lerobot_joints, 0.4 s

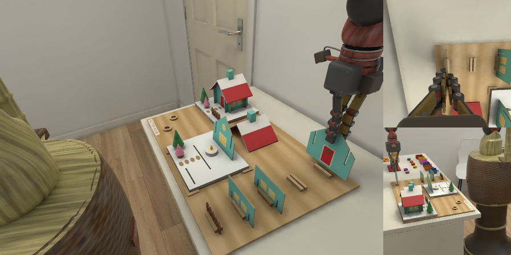R joints -4 33 23 76 0 48 81, 702 49 130, 0 0 -100, -98 -22 0, 2. Torso joints 249. Camera 338 -312 475, 8 82 -57, 98 -17 -11
{"j1.pos": -4.2, "j2.pos": 32.9, "j3.pos": 23.2, "j4.pos": 75.9, "j5.pos": -0.1, "j6.pos": 47.7, "j7.pos": 81.5, "grip.pos": 1, "t1.pos": 249.1}

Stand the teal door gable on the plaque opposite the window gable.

{"j1.pos": -7.0, "j2.pos": 21.1, "j3.pos": 23.7, "j4.pos": 85.2, "j5.pos": 0.0, "j6.pos": 50.2, "j7.pos": 84.3, "grip.pos": 0, "t1.pos": 249.1}
